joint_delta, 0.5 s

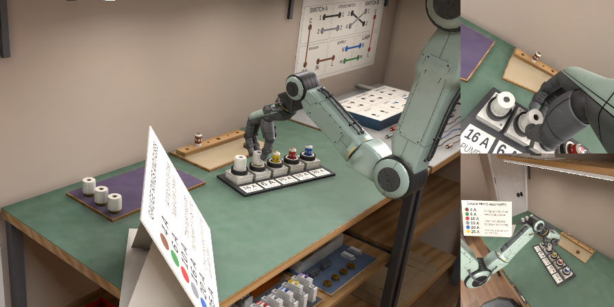R joints 15 3 116 -6 -82 10, 560 -134 86, 0 0 -100, 90 -44 0, 24, tips 20 34 149, 31 77 150, 8 77 150, -13 49 70. Torso joints 724. Base. Camera -129 1282 723, 45 -81 -38, -86 -51 8

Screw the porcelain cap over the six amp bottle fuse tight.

R389553433238355926485t501518495i498492498m500491496r500503498 B500500500
